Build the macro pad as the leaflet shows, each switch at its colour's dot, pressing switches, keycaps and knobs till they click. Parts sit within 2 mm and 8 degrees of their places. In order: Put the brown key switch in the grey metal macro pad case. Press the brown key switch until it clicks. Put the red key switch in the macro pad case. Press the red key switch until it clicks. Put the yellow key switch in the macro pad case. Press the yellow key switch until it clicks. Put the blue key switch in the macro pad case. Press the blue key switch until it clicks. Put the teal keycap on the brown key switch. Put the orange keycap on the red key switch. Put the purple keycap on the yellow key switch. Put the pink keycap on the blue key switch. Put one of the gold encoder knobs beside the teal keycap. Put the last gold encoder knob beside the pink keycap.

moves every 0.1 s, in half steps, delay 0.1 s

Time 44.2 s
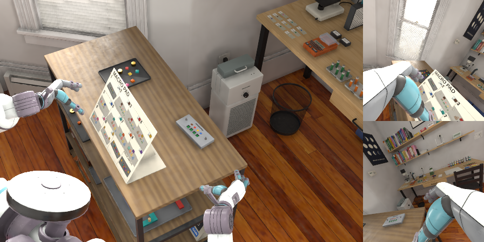C549 R547865492469558575591496541119t521486652i530630654m506630655e544917358 L407850580574565517523499403119t521513652i530370654m506370654e277879551

hold
R500496500 L500498500
R500490500e500474483 L500490500e503496502
R500480500e502452471 L498480499e503488502
R500470497e500442470 L498470499e504480501
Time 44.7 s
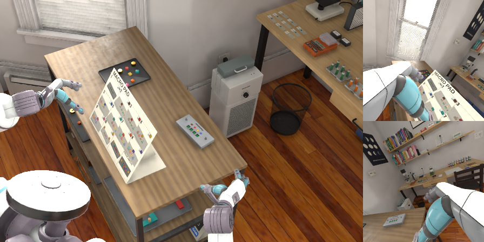C549 R547863492469558575591496541119t521486652i530630654m506630655e544915357 L407849580574565516523499403119t521513652i530370654m506370654e278879552

R500464497e499440474 L498464499e506474502
R500454500e500432477 L500456500e509470504
R500448500e501426478 L500450500e514468508
R498442499e503420480 L500442500e519466512
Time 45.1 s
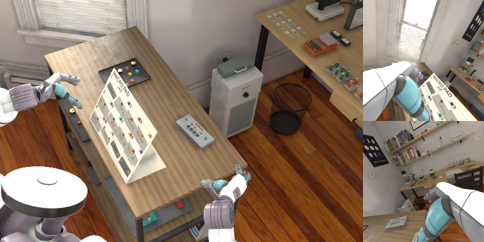C549 R547854492469558575591496541119t521486652i530630654m506630655e544901352 L407840579574565516523499403119t521513652i530370654m506370654e279873552

R498446499501500498500e500428483 L500444500e514464508
R500452500e498440486 L501452498501500498500e508462503
R502456501e497446490 L500456500e503464500
R501452498e500442490 L500452500e508462503
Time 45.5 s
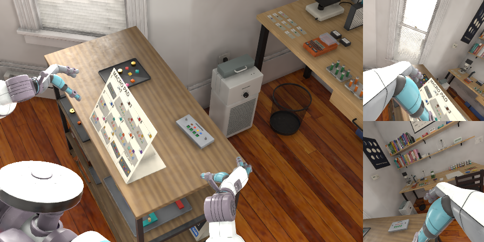C549 R547844492469558575591495541119t521486652i530630654m506630655e544886348 L407830579574565517523499403119t521513652i530370654m506370654e282866554

R501458498e497450490 L500458500e506464502
R500456500e499448492 L500456500e506464502
R500456500e498448493 L500456500e504462501
R500452500e499444492 L498452499e506460502
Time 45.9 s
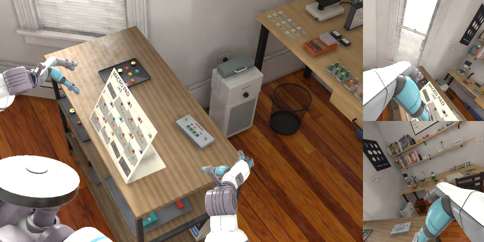C549 R547833492469558576591495541119t521486652i530630654m506630655e544874346 L407819579574565517523499403119t521513652i530370654m506370654e283858554

R498456499e496448492 L498456499e503462500
R498454499e496446492 L498454499e502460497
R500454500e496446492 L500454500e502458497
R500450500e496444492 L501452498e502456497
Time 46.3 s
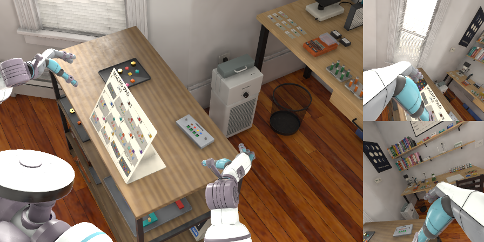C549 R547824492469558576591495541119t521486652i530630654m506630655e544862345 L406809579575565517523499403119t521513652i530370654m506370654e284850554

R500448500503500500500e496444492 L498450499e502454497
R500454500e496448492 L498454499503500500500e499458494
R500462497e495456494 L498460499e499464494
R500464497e494458495 L498464499e500466493
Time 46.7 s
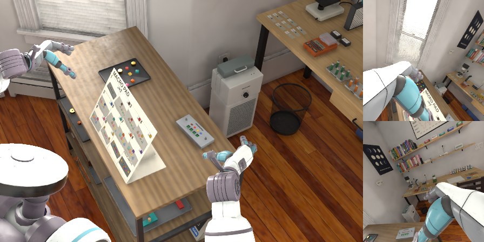C549 R547813492469557576591495541119t521486652i530630654m506630655e543851343 L406799579575564517522500403119t521513652i530370654m506370654e285840554

R498458499e495454496 L500458500e502462494
R500458500e495452496 L500458500e502460494
R500464500e494456495 L500464500e502464491
R500462500e492456497 L500464500e502466491
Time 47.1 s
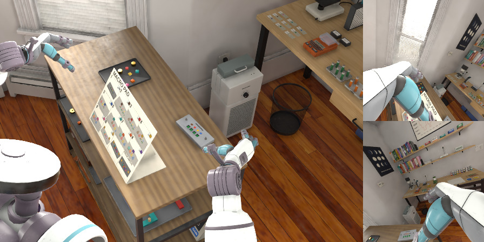C549 R547805492469557576591494541119t521486652i530630654m506630655e542841342 L406791579575564517522500403119t521513652i530370654m506370654e285832552

R500462500e492456497 L500462500e503464490
R500468500e491458496 L500466500e503468490
R502476501e489462494 L502474501499500502500e502472487
R502484501497502500500e488466496 L502484504e500478483
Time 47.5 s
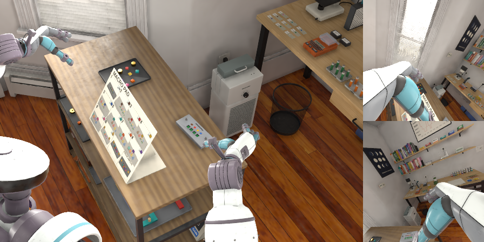C549 R547798492469557576591494541119t521486652i530630654m506630655e540832341 L406784579575564517522500403119t521513652i530370654m506370654e285825550

R503494502e492474497 L502494504499498502500e504490488
R502506504497500500500e497488498 L502506504e508504499
R502510504 L503510502497500500500
R502498501500500500500 L502498501500500500500
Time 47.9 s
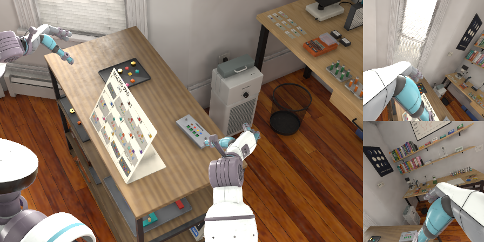C549 R547798492469558575591496541119t521486652i530630654m506630655e538827340 L407784580574565516523499403119t521514652i530370654m506370654e286823548

hold
R498494496
hold
R498496499 B500501499
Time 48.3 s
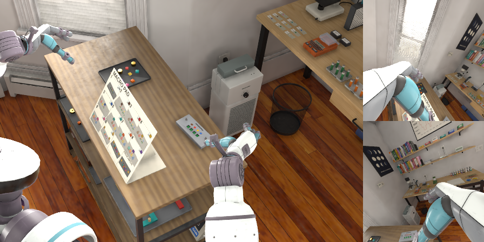C549 R547798492469558575591496541119t521486652i530630654m506630655e538827341 L407783580574565517523499403119t521514652i530370654m506370654e286824548

B500503496
B500506493
L499498502 B500508490
B499511488
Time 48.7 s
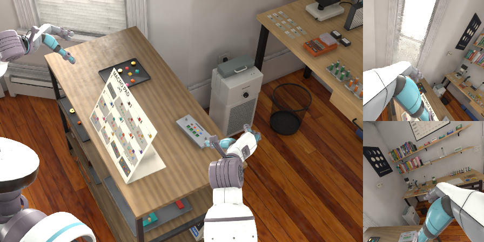C549 R548798491470558576592496540119t521486652i530630654m506630655e537827340 L408783580574565516522499402119t521514652i530370654m506370654e287824550

B499513485
B500515482
B500517480
B500520477
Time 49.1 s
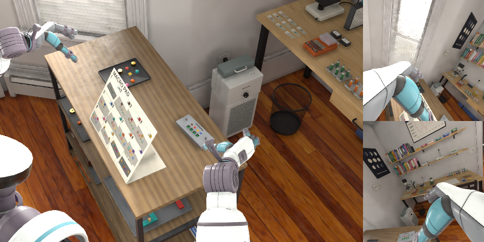C549 R546797486474558577594496535119t521486652i530630654m506630655e529827336 L411783582575565512517499401119t521514652i530370654m506370654e289824557

B499522475
B499524472
B500525470
B500527468
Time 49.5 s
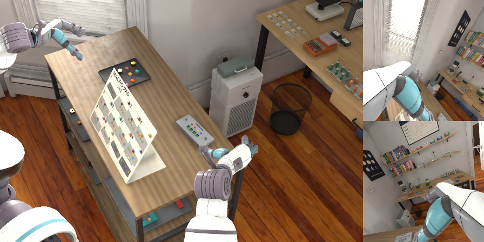C549 R544797480480558579596496528119t521486652i530630654m506630655e516827331 L417783585575565506509499400119t521514652i530370654m506370654e292824569

B500529466
B500531464
B500533462
B499534460
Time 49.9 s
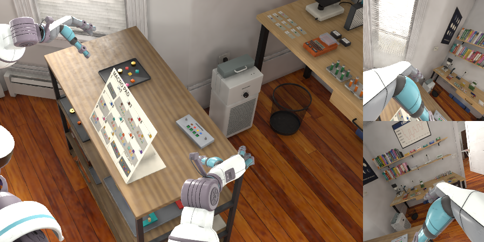C549 R540797471488558581598496518119t521486652i530630654m506630655e498827326 L425783589576565499499499400119t521514652i530370654m506370654e299824585

B499535458
B500537457
B500538456
B500539455
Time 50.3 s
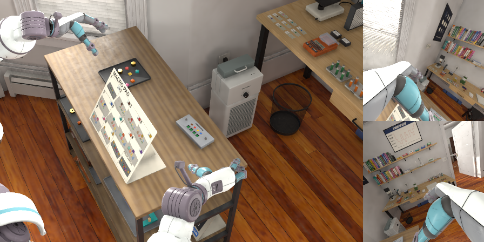C549 R534797460498558582600496505119t521486652i530630654m506630655e475827322 L434783592575565489486499401119t521514652i530370654m506370654e309824603

B500539454
B500540453
B500540452
B500541452
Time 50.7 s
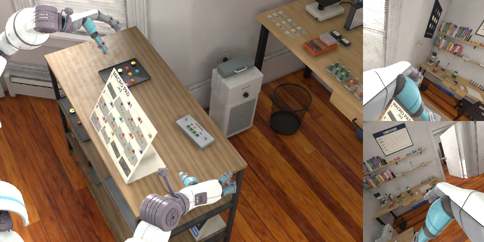C549 R526797450509558581600496492119t521486652i530630654m506630655e449827321 L446783594573565479473499404119t521514652i530370654m506370654e323824622

B501542452
B501542451
B500541451
B500541452
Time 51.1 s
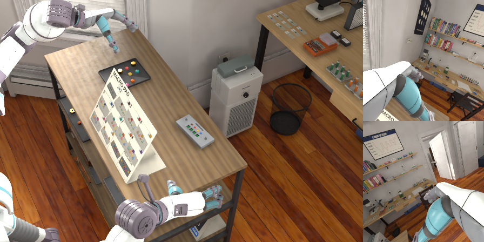C549 R517797440521558579597496477119t521486652i530630654m506630655e422827324 L458783594569565469459499409119t521514652i530370654m506370654e340824640

B500541452
B500541452
B500540453
B500539454
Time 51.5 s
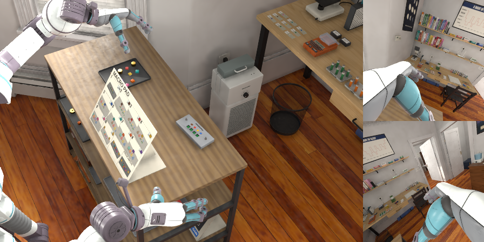C549 R506797432532558575593496464119t521486652i530630654m506630655e395827330 L469783593564565459447499415119t521514652i530370654m506370654e360824655

B500538455
B500537456
B500536458
B500535459
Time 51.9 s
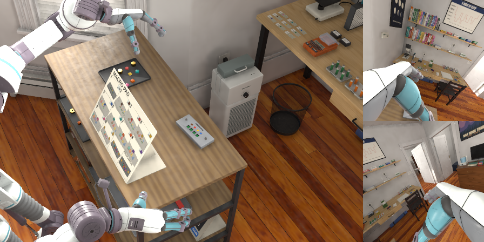C549 R495797426541558570588496452119t521486652i530630654m506630655e372827340 L480783590558565451436499423119t521514652i530370654m506370654e380824666

B500534460
B499533462
B499531464
B500529466
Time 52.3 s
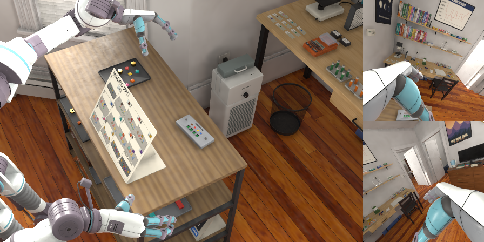C549 R485797422549558565581496442119t521486652i530630654m506630655e352827351 L489783587552565445428499431119t521514652i530370654m506370654e399824674

B500527468
B500525470
B499523473
B499522475
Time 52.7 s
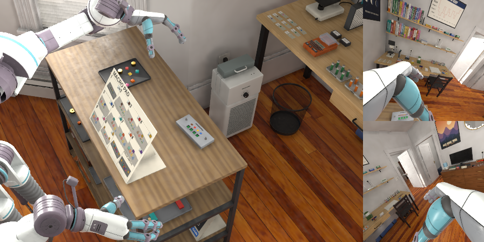C549 R477797419555558560576496435119t521486652i530630654m506630655e337827361 L496783583546565440422499438119t521514652i530370654m506370654e415824678

B500520478
B500517480
B500514483
B499512485
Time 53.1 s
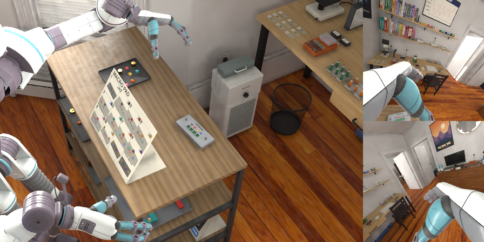C549 R471797418559558557572496431119t521486652i530630654m506630655e327827370 L500783581543565438418499443119t521514652i530370654m506370654e426824681

B500510488
B500508491
B500506494
B499503496
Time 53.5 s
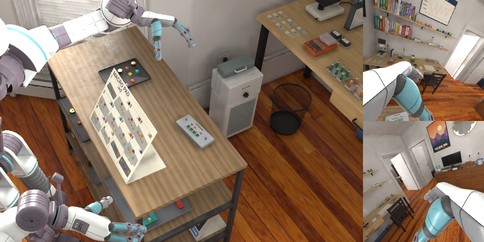C549 R468797417561558555569496428119t521486652i530630654m506630655e322827374 L503783579541565436416499446119t521514652i530370654m506370654e432824682

hold
hold
hold
hold
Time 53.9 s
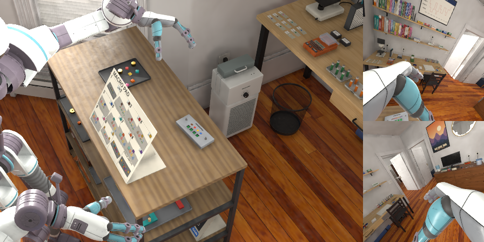C549 R467797417561558554569496427119t521486652i530630654m506630655e321827375 L503783578540565436416499446119t521514652i530370654m506370654e433824682

hold
hold
hold
hold
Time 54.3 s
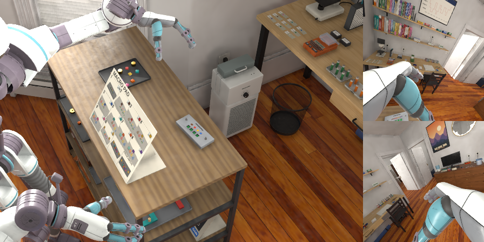C549 R467797417561558554569496427119t521486652i530630654m506630655e321827375 L503783579540565436416499446119t521514652i530370654m506370654e433824682

hold
Lm500501500
Li498500500m500515501
Li495500500m500553484
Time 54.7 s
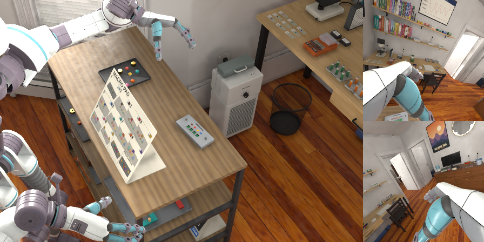C549 R467797417561558554569496427119t521486652i530630654m506630655e321827375 L503783578540565436416499446119t521514652i530370654m506371655e433824682

Li493500499m502569455
Li494500499m503551447
Lm502520463
Lm501505485
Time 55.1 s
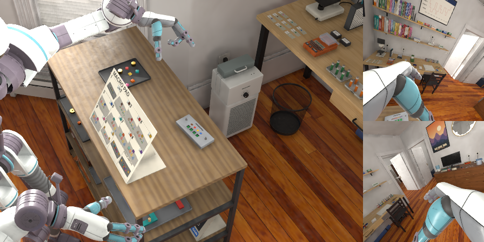C549 R467797417561558554569496427119t521486652i530630654m506630655e321827375 L503783578540565436416499446086t521514652i522371653m508444606e433824682

Lm500502492
Lm500500494
hold
hold
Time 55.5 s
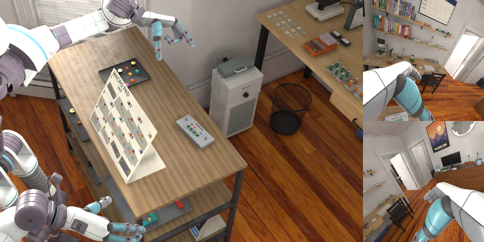C549 R467797417561558554569496427119t521486652i530630654m506630655e321827375 L503783578540565436416499446085t521514652i522371653m508446594e433824682

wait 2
Le495490506
Le483470522
L500498500e475454531
Le472450531
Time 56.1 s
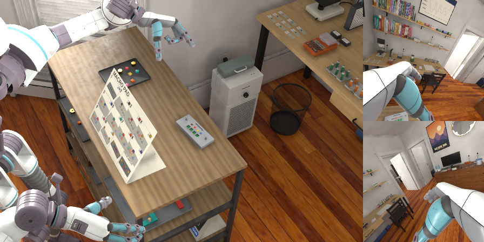C549 R467797417561558554569496427119t521486652i530630654m506630655e321827375 L503783578540565436416499446085t521514652i522371653m508446593e432821684

Le471452528
Le474458525
Le476460522
L500500500e477464520
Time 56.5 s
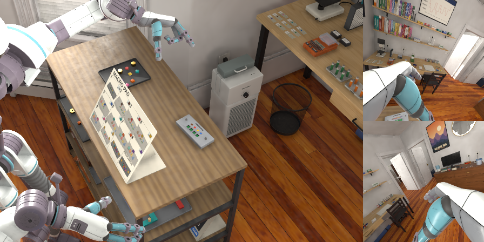C549 R467797417561558554569496427119t521486652i530630654m506630655e321827375 L503783578540565436416499446085t521514652i522371653m508446593e427811689

Le480466517
Le482470514
hold
hold
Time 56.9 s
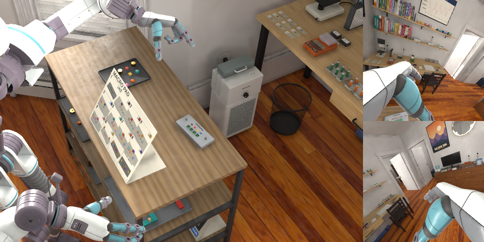C549 R467797417561558554569496427119t521486652i530630654m506630655e321827375 L503783578540565436416499446085t521514652i522371653m508446593e423804693

hold
hold
hold
hold
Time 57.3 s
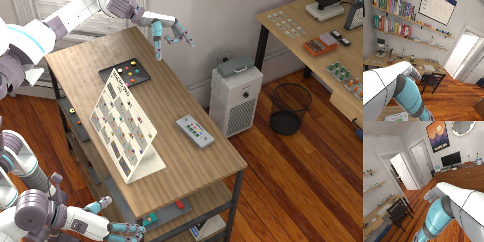C549 R467797417561558554569496427119t521486652i530630654m506630655e321827375 L503783578540565436416499446085t521514652i522371653m508446593e422803693

hold
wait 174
L496508509502502501500t500498500i500509502
L491516518506502502500t500495501i500512502
L485528536510502503500t500492501i500513501
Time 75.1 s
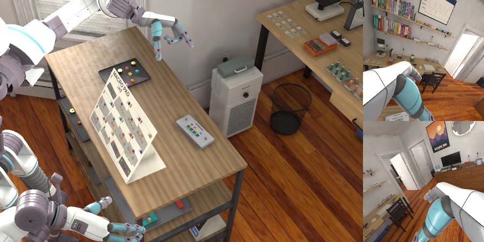C549 R467797417561558554569496427119t521486652i530630654m506630655e321827375 L502784580539566436415499447081t522512652i522376654m508446593e421803694

L482540554512504504500t500491501i500511500
L479554572515506506500t500490500i500510500
L476562579520508507500t500490500i500510498
L473566582521508508500t500490500i500510493
